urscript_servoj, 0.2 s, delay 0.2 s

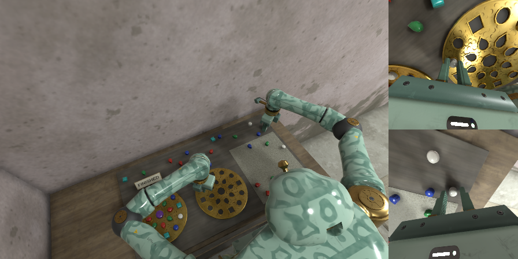R joints 96 47 -83 78 118 -107 34, 612 -326 31, 0 1 -100, 50 -86 -1, 31. L joints 94 36 -84 118 119 -115 76, 452 118 42, 0 0 -100, -70 -71 0, 18. Torso joints 190. Base. Camera 130 231 928, 57 -19 -80, -40 -91 -6
servoj([1.6735, 0.8149, -1.4478, 1.3532, 2.0557, -1.8620, 0.5964]) # right
rq_move(183) # right
servoj([1.6394, 0.6215, -1.4610, 2.0650, 2.0842, -2.0057, 1.3188]) # left
rq_move(213) # left
set_torso([0.190])
set_base([0.000, 0.000, 0.0000])

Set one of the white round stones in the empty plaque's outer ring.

servoj([1.6729, 0.8148, -1.4476, 1.3549, 2.0547, -1.8611, 0.5971]) # right
rq_move(255) # right
servoj([1.6360, 0.6237, -1.4618, 2.0684, 2.0798, -2.0038, 1.3188]) # left
rq_move(179) # left
set_base([0.000, 0.000, -0.0002])
